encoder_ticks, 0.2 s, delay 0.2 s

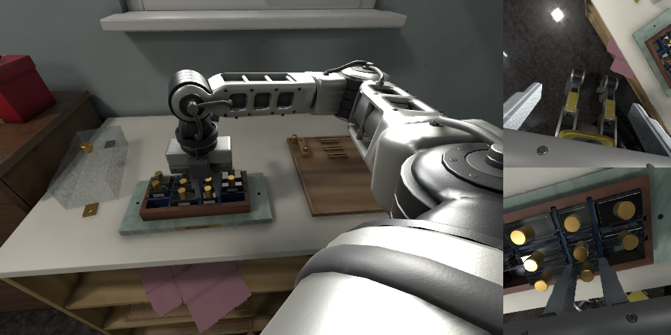R joints 76 57 -76 119 -96 95 101, 383 -222 78, 0 0 -100, -66 -75 0, 29. L joints 147 26 -110 91 140 -99 59, 360 99 379, 0 0 -100, 0 -100 0, 110. Torso joints 296. Base. Head -46 42. Camera 98 -60 426, 52 -53 -67, -72 -70 0
2914,2699,1181,3400,958,3131,3202,29,3726,2342,794,3078,3644,925,2722,110,296,0,0,2048,1525,2525

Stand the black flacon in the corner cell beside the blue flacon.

2929,2701,1192,3403,977,3148,3203,29,3726,2342,794,3078,3644,925,2722,110,296,0,0,2048,1526,2525
